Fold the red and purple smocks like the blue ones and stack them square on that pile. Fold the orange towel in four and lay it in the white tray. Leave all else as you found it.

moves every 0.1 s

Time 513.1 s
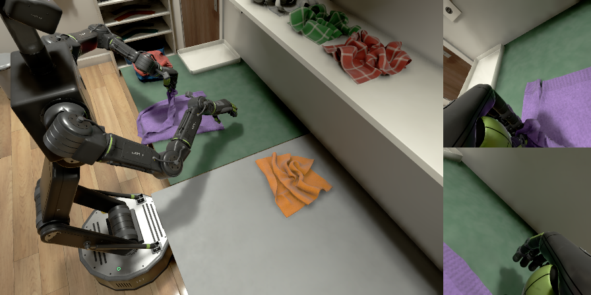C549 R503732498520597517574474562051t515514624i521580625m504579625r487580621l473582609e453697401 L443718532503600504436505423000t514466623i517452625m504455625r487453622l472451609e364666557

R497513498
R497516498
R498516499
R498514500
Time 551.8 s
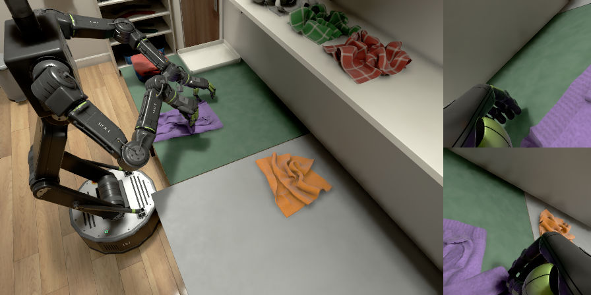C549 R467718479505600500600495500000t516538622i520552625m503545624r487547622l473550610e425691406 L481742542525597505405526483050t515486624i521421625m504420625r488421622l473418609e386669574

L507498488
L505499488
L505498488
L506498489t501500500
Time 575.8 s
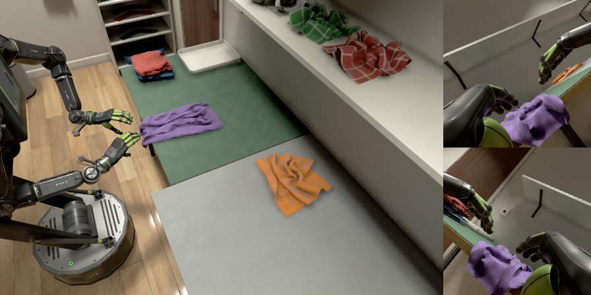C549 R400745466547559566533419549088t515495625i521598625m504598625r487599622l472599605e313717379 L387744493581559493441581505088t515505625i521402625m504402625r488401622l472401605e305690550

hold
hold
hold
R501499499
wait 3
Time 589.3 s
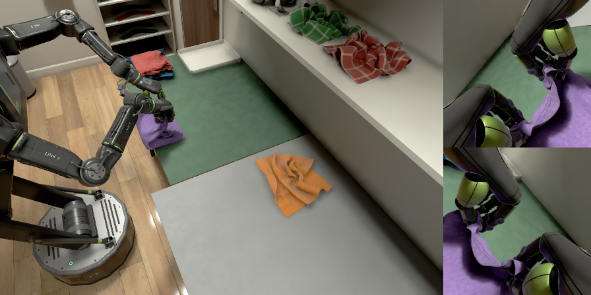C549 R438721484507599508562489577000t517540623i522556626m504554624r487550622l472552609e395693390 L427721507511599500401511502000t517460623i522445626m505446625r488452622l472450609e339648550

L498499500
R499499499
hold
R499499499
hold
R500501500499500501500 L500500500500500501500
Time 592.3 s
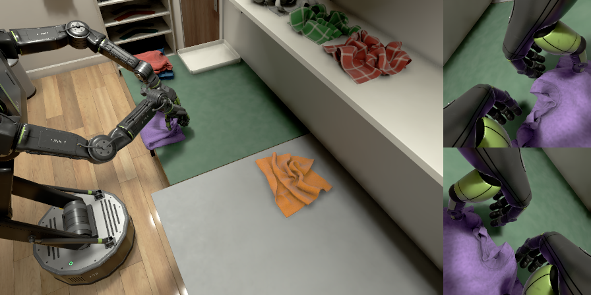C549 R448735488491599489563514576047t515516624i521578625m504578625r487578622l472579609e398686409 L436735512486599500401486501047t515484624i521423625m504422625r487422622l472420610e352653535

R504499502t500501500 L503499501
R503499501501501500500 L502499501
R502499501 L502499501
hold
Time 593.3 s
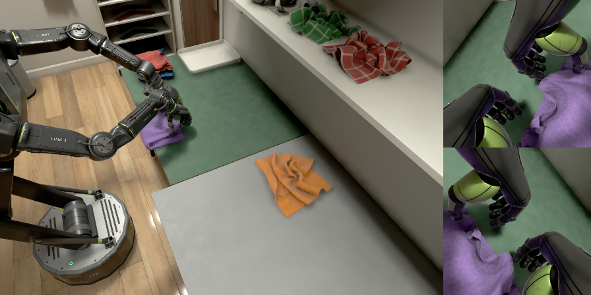C549 R450736489491599490564514576046t515517624i521578625m504578625r487578622l472579609e398684411 L439735514486599500401486500046t515484624i521423625m504422625r487422622l472420610e354655533

R515497507501503498500 L514499507500496498500
R518497508502503498500 L518498508501497497500
R518494508503502498500 L518493508501498496500
R516489506503501496500 L515489507500499495500
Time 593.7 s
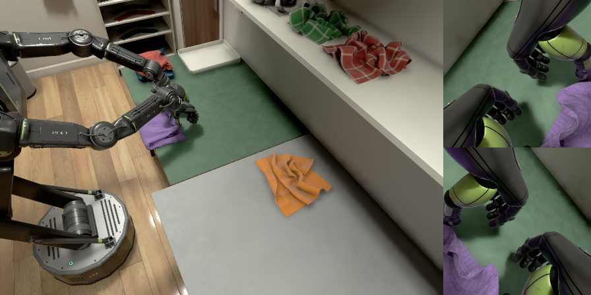C549 R458735493492599493567511573046t515517624i521578625m504578625r487578622l472579609e399679419 L447735517490599499401490495046t515484624i521423625m504422625r487422622l472420610e357658527

R512483504504501495500 L510484506500500494500
R507479502505500495500 L505479505501500494500e498489506
R502477499505500495500 L500476503501500493500e495483514
R497478497505500496500 L496478500501500493500e492484517
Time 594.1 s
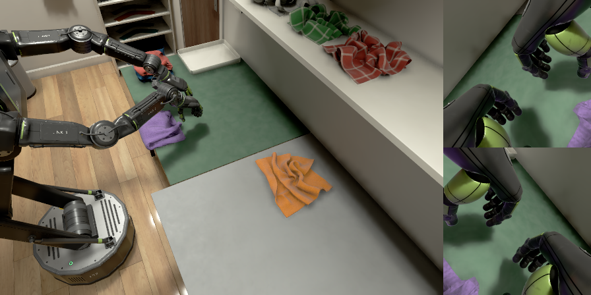C549 R463727495500600499568501573046t515517624i521578625m504578625r487578622l472579609e400678416 L451727520499600500400499495046t515483624i521423625m504422625r487422622l472420610e356653530

R494479496505499496500 L493479499500500494500e493484516
R493479495505499496500 L492479497500501494500e490485516
R491478493504499496500 L488478496500501494500e490484517
R487479492504498496500 L485479495500501494500
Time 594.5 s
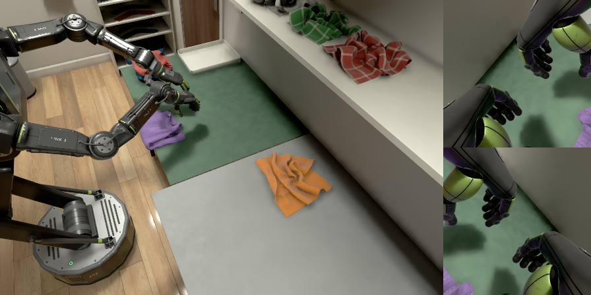C549 R460717493506600506567491574046t515517624i521578625m504578625r487578622l472579609e401682407 L449718519509600500400509496046t515483624i521423625m504422625r487422622l472420610e351645538

R485480492504498496500e501505480 L483481494500502495500
R484482491504499497500e501503481 L483483493500502496500
R487486493503499498500 L485486494500501497500
R490492495502499499500 L488491495500500498500
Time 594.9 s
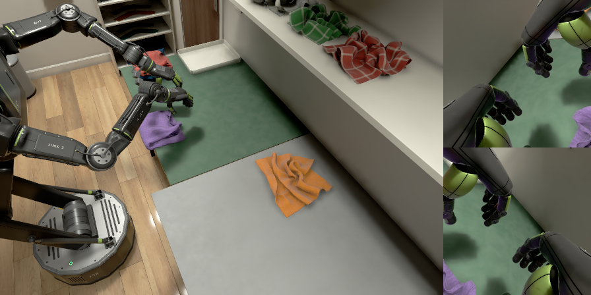C549 R455710490511599512565483574046t515517624i521578625m504578625r487578622l472579609e401684399 L442710517516599501401516498046t515483624i521423625m504422625r487422622l472420610e345640546

R494495497 L493495497500500499500
hold
R499499499
hold
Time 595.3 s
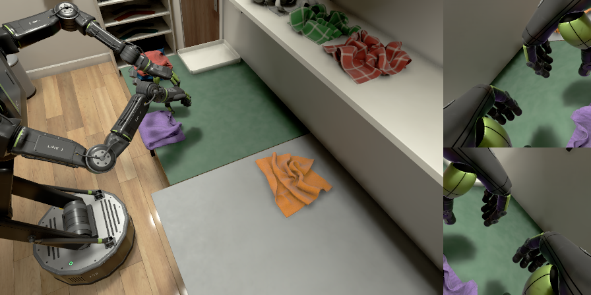C549 R453709489512598513564482574046t515517624i521578625m504578625r487578622l472579609e401685397 L441709516517599501402517498046t515483624i521423625m504422625r487422622l472420610e343639547

R498499499t500494500i500506500m500506500r500506500l500507500 L498499499500500499500t500506500i500494500m500494500r500494500l500494500
R491499496502499498500 L491499495500501497500
R482499492505499496500 L482500491500502494500
R473499487508499494500 L472501486500502491500
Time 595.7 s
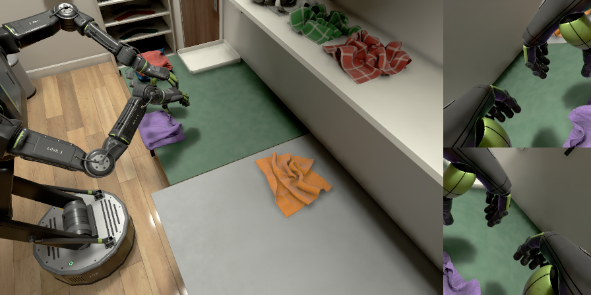C549 R450709488514598517563478574057t515511624i521583625m504583625r487583622l472586609e399688393 L438709514522598500402522499056t515489624i521417625m504417625r487417622l472414610e340642550

R466500485510498492500 L465502482500502488500
R463501484511497491500 L464502481500503486500
R463502485511497491500 L465502482499503486500e470531514
R465503485511498492500 L466503483499502486500e471530510
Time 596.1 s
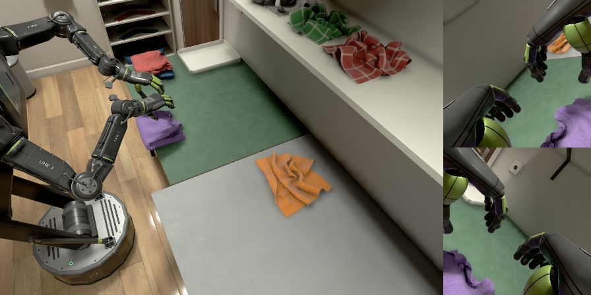C549 R435709482526591533556458571057t515511624i521583625m504583625r487584622l472586609e389698378 L423709507541591499409541503057t515489624i521417625m504417625r487416622l472414610e326654558

R467504485511498492500 L467504483499502486500e472532506
R467505485511497492500 L467506483499502486500e471533503
R466508485511498491500 L467510483499502486500e471534500
R465514484512498491500 L465515482499503485500e469536496
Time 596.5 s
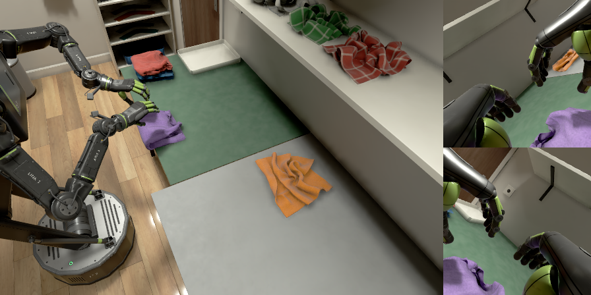C549 R421711476536580548548440564058t515511624i521583625m504583625r487584622l472586609e372707365 L410711500560580497420560504057t515489624i521417625m504417625r487416622l472414610e313668560

R465522484513498491500 L464523482499502485500e470537492
R467528485512498491500 L467529484499502485500e473536488
R472533488511499492500 L472533486499502486500e479533486
R481535492510499493500 L480536490499501488500e488529484
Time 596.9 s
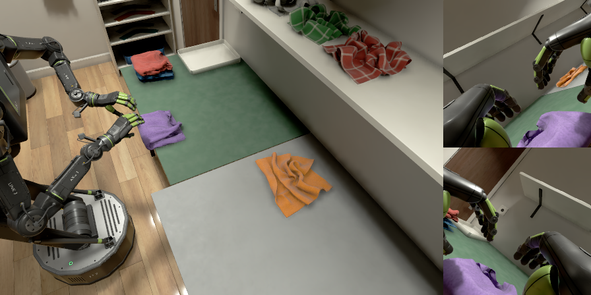C549 R407722470544564563537423552058t515511624i521583625m504583625r487584622l472586609e343714360 L396722493576564494436577505057t515489624i521417625m504417625r487416622l472414610e302684556

R488537495509499494500 L489537493499500489500e496526482
R494540497508500495500 L494540496500501490500e502524480
R497542499507500496500 L497541497500501492500e506522480
R501532501505500497500 L501532500500500494500
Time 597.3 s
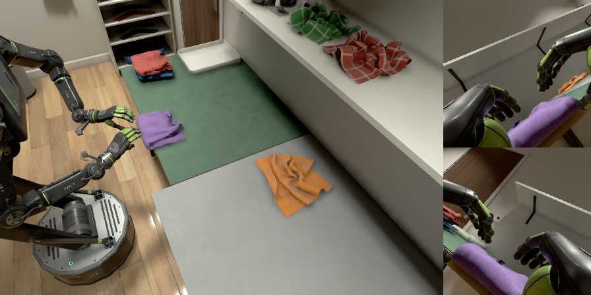C549 R404740469549552570530415543058t515511624i521583625m504583625r487584622l472586609e325718371 L393739491585552492448585505057t515489624i521417625m504417625r487416622l472414610e302694547

R506520503503500498500 L506520502500500496500
R511510505 L511510504
R513504505501500499500 L513504506
R509501503 L509501504
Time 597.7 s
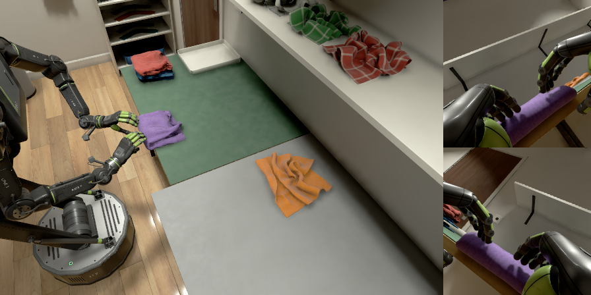C549 R408746471550548572528412540058t515511624i521583625m504583625r487584622l472586609e328719377 L398746493587549492452587505057t515489624i521417625m504417625r487416622l472414610e305697543

hold
hold
hold
R501496500 L501496500
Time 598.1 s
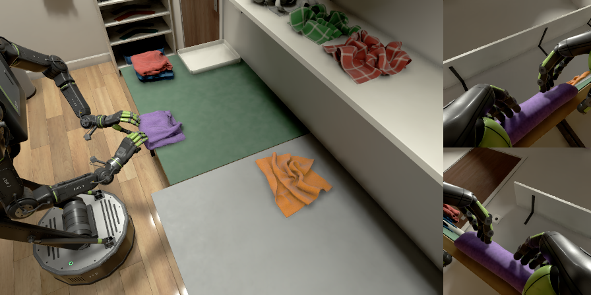C549 R409746471550548572528412540058t515511624i521583625m504583625r487584622l472586609e329720378 L398746494587549492451587504057t515489624i521417625m504417625r487416622l472414610e305697543

R504493502 L504493502500500499500
R507492503 L507492503
R509493504 L510493504500500500500
R513496505 L513495506
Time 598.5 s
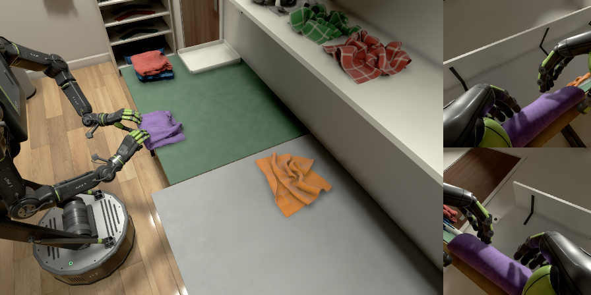C549 R412743473550548572528412540058t515511624i521583625m504583625r487584622l472586609e331720378 L402743495587548492452588504057t515489624i521417625m504417625r487416622l472414610e307696544

R515498506 L515498507
R515499506 L515499506
R513498506 L513498505
R507496504 L507496503
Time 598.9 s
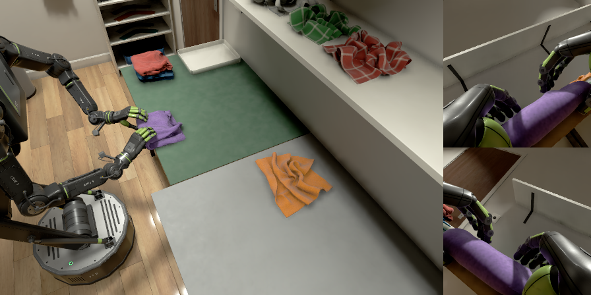C549 R419743476550548572528412540058t515511624i521583625m504583625r487584622l472586609e338720381 L408743498587548492452587504057t515489624i521417625m504417625r487416622l472414610e310696543

R502494501 L502494501
R500489500 L500490501
R500487499 L500487500
R500489499 L500488499
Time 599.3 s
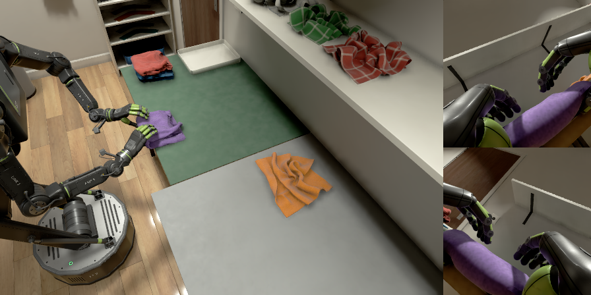C549 R419739476550548572528412540058t515511624i521583625m504583625r487584622l472586609e339720380 L409739499587548492452587504058t515490624i521417625m504417625r487416622l472414610e310694545

R500492499 L500491499
R500494500
hold
hold
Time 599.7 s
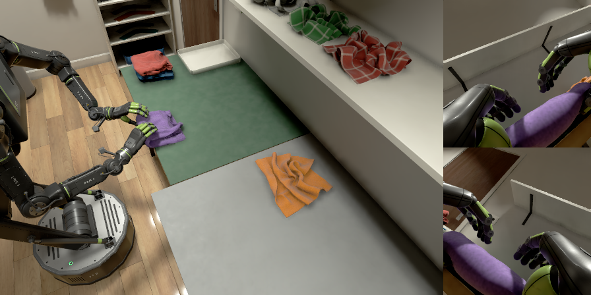C549 R420737476550548572528412540058t515511624i521583625m504583625r487584622l472586609e339720379 L409737499587548492452587504058t515490624i521417625m504417625r487416622l472414610e309693546

R499499499
hold
R501499500 L501499500
R507499503 L507498503e507497500
R510499504 L510498505e509497499
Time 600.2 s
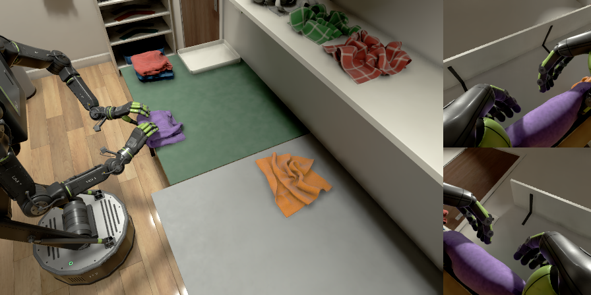C549 R422737477550548572528412540058t515511624i521583625m504583625r487584622l472586609e340720380 L411737500587548492452588504058t515490624i521417625m504417625r487416622l472414610e310693546

R506499502 L507499503e505498499
hold
R499499499
hold
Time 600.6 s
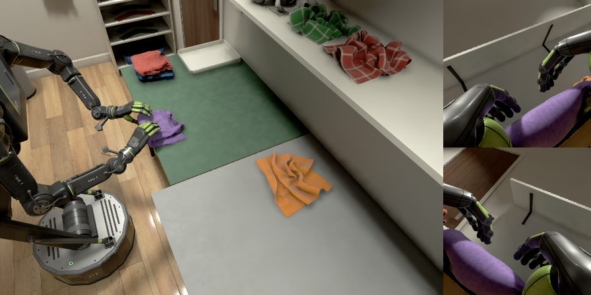C549 R423737478550548572528412540058t515511624i521583625m504583625r487584622l472586609e342720381 L412737500587548492452587504058t515490624i521417625m504417625r487416622l472414610e312692546

hold
hold
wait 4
Rt500507500i500494500m500495500r500495500l500496500 Lt500493500i500505500m500505500r500505500l500504500
hold
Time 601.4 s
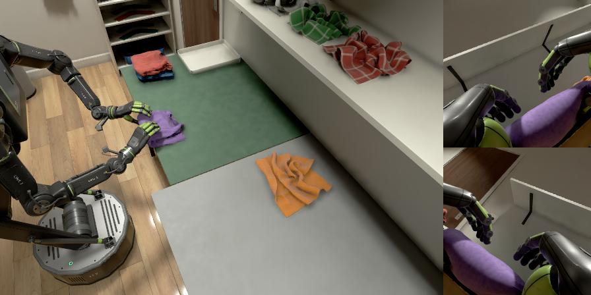C549 R423737478550548572528412540052t515514624i521580625m504581625r487581622l472584610e342720381 L412737500587548492452587504052t515487624i521419625m504419625r487419622l472417610e312692546

Rm500495500r500495500l500496500 Li500505500m500505500r500505500
Rt500504500i500496500m500495500r500495500l500496500 Lt500496500i500505500m500505500r500505500l500503499
Rt499503500i500496500m500495500r500495500l500496500 Lt500497500i500505500m500505500r500505500l500503500
Rt499503500i500496500m500495500r500495500l500496500 Lt500497500i500505500m500505500r500505500l500504500
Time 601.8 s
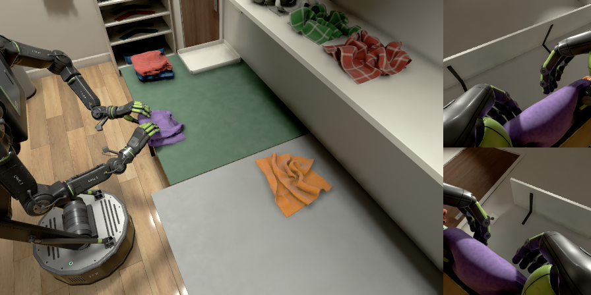C549 R423737478550548572528412540041t515518624i521575625m504575625r487575622l472579609e342720381 L412737500587548492452587504041t515482624i521426625m504425625r487425622l472421609e312692546

Rt500503500i500496500m500495500r500495500l500496500 Lt500497500i500505500m500505500r500506500l500505500
Rt500504500i500496500m500495500r500495500l500496500 Lt500496500i500505500m500505500r500506500
Rt500504500i500496500m500495500r500495500l500496500 Li500505500m500505500r500506500l500504500
Rt500504500i500497500m500495500r500495500l500496500 Lt500496500i500505500m500505500r500506500l500505500
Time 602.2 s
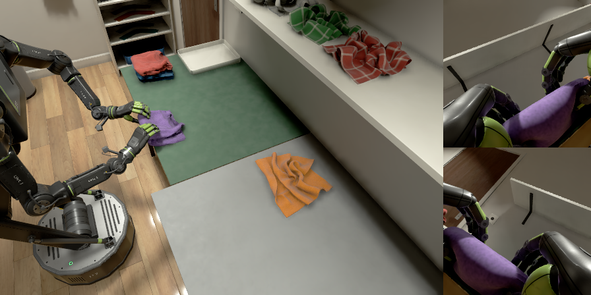C549 R423737478550548572528412540032t515522624i521570625m504568625r487569622l472574609e342720381 L412737500587548492452587504032t515478624i521432625m504432625r487432622l472426609e312692546

Rt500504500i500497500m500495500r500495500l500495500 Lt500496500i500505500m500505500r500506500l500505500
Rt500504500i500497500m500495500r500495500l500495500 Lt500496500i500505500m500505500r500506500l500505500
Rt500504500i500497500m500495500r500495500l500495500 Lt500496500i500505500m500505500r500506500l500505500
Rt500505500i500497500m500495500r500495500l500494500 Lt500496500i500505500m500505500r500506500l500505500
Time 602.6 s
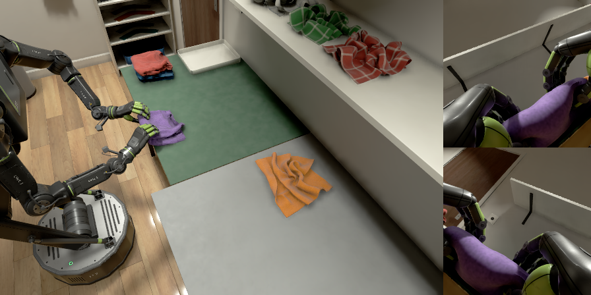C549 R423737478550548572528412540023t515526624i521566625m504562625r487562622l472568610e342720381 L412737500587548492452587504022t515475624i521438626m504438625r487440622l472433609e312692546

Rt500505500i500497500m500495500r500495500l501494500 Lt500495500i500506500m500505500r500506500l501506500
Rt500505500i500497500m500495500r500495500l501494500 Lt500495500i500506500m500505500r500506500l501506500
Rt500505500i500501501m500495500r500495500l500494500 Lt499494500i500506500m500505500r500506499l500505500
Rt500505500m500495500r500494500l500494500 Lt499494500i500507500m500505500r500506499l500505500
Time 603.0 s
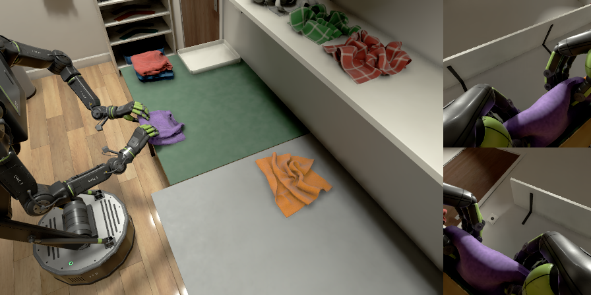C549 R423737478550548572528412540014t515532625i521565626m504556626r487556622l472560610e342720381 L412737500587548492452587504013t515471625i521443626m504443626r487447622l472440609e312692546

Rt500506500i500502500m500495500r500494500l500494500 Lt500493500i500508499m500506500r500506500l500505500
Rt500506500m500494500r500494500l500494500 Lt500492499i500509498m500506499r500505500l500506500
Rt500507500m500494500r500494500l500494500 Lt500496499i500509498m500507499l500506500
Rt500508499m500493499l500494500 Li500505499m500507499l500506500
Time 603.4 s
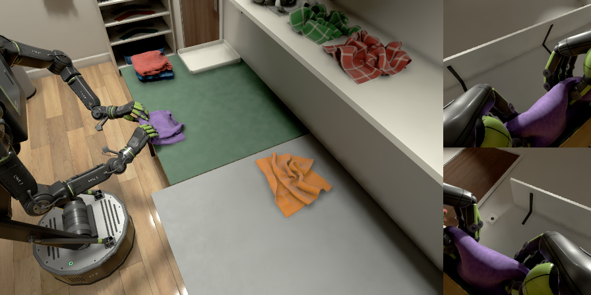C549 R423737478550548572528412540009t515535626i521566625m504552627r487549622l472552610e342720381 L412737500587548492452587504010t515473626i522448626m503448626r487452622l472447610e312692546

Rt500509499 Lt501482496i499509497m501504498l500505500
Rt500515496i500495499m501494497r500504499l500502499 Lt503468490i498514494m501506496
Rt502527489i500488497m501490495r500504499 Lt504458482i497521490m501509494
Rt504538481i499482494m502486492r500503500l500503500 Lt504460482i497522490m501511494
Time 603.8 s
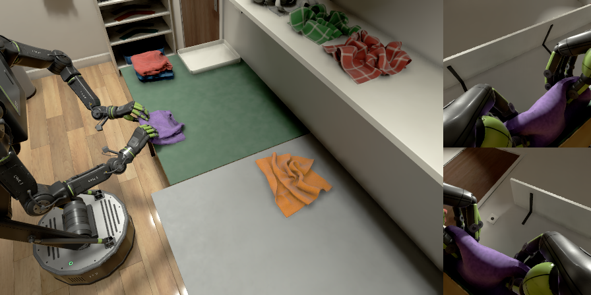C549 R423737478550548572528412540003t516540625i521562624m503553628r487551621l472552609e342720381 L412737500587548492452587504006t515469625i522448626m503448626r487451623l472451609e312692546

Lr501502499
Rm503484492r500499500
Ri500486495l500499500 Lt504461482
Rt504535482 Li498523489
Lm501512493
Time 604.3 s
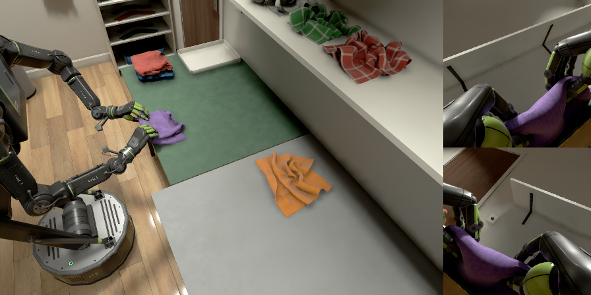C549 R423737478550548572528412540001t516541625i521561624m500553628r487551621l472552609e342720381 L412737500587548492452587504006t515468625i521447626m504447626r487451623l472451609e312692546

R499500499 L499499499
Ri500485495
R498500499 L498500499t504461482m498512494
R498500499 L498501499
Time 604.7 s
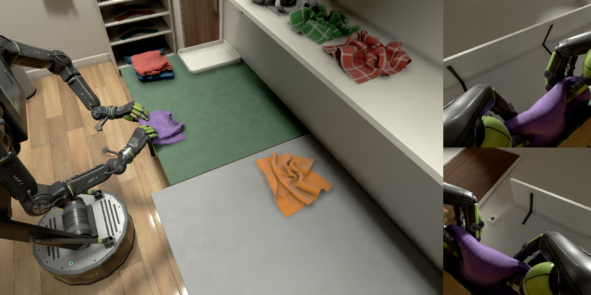C549 R422737478550548572528412540001t517541625i522561625m500554628r487551621l472552609e342720381 L412737500587548492452587504006t515468625i521447626m505447626r487451623l472451609e312692546

R499501499r500499500 L498501499
R499501499 L498501499
R499500499
R498500498 L499501499
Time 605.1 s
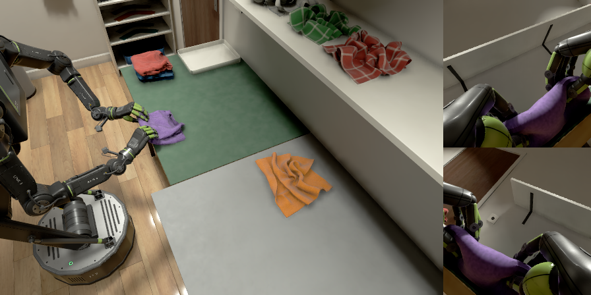C549 R422738477550548572528412540001t517541625i522561625m500554628r487550622l472552609e341720381 L412738500587548492452587504006t515468625i521447626m503447626r487451623l472451609e311693545

R498501498 L498501499
R499501499 L498501499
R499501499
R499500499 L499501499
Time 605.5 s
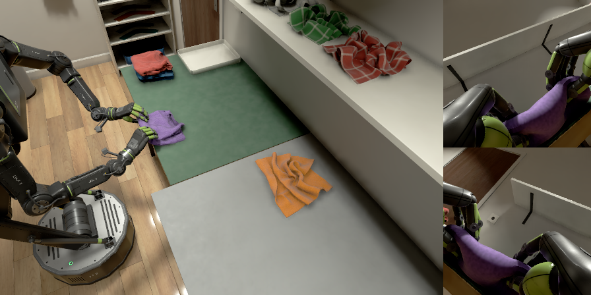C549 R422739477550548572527412540001t517541625i522561625m500554628r487550622l472552609e341720381 L411739500587548492452587504006t515468625i521447626m503447626r487451623l472451609e311693545

R499501499 L498501499
R499501499 L498501499
R498500499
R498500499 L498500499
